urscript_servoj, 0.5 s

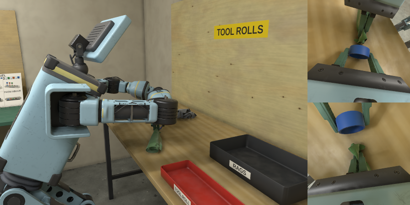R joints 116 15 -92 95 80 -71 17, 513 36 21, 12 24 -96, 89 -45 0, 4. L joints 115 33 -95 71 134 -75 -89, 554 112 38, -33 -63 -71, -89 46 0, 57. Torso joints 342. Base. Camera 11 -1136 501, 37 90 -24, 92 -39 -2
servoj([2.0281, 0.2670, -1.6128, 1.6503, 1.3955, -1.2466, 0.3019]) # right
rq_move(246) # right
servoj([2.0112, 0.5783, -1.6633, 1.2474, 2.3349, -1.3121, -1.5565]) # left
rq_move(123) # left
set_torso([0.342])
set_base([0.000, 0.000, 0.0000])

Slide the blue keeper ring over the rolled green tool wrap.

servoj([2.0389, 0.2712, -1.6022, 1.6579, 1.4062, -1.2598, 0.3030]) # right
servoj([2.0018, 0.5740, -1.6618, 1.2742, 2.3238, -1.2856, -1.5370]) # left
rq_move(136) # left
set_base([0.000, 0.000, 0.0001])
